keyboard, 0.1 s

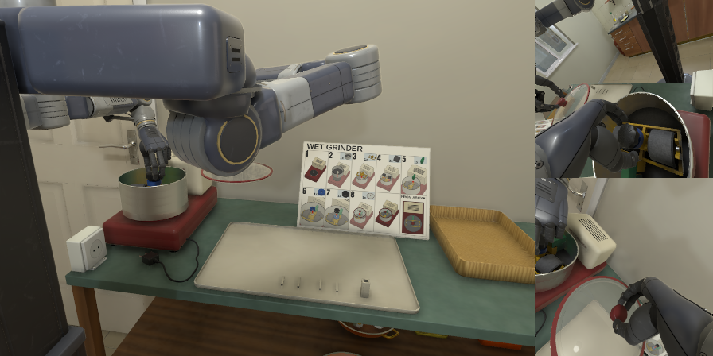R -84 266 972, 0 100 0, -8 0 100, 24, tips 16 27 124, 23 67 125, 6 66 124, -10 43 56, -22 42 51. L -347 336 1020, 1 100 0, -63 0 78, 55, tips 15 -12 124, 24 -81 125, 7 -82 125, -10 -40 64, -22 -39 57. Base. Camera 542, 0 32 95, 100 -1 0

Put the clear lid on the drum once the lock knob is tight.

R> x15 thumb 1 1 -1 middle 0 -1 -1 L> q1 x1 middle -1 1 0 ring 0 0 1
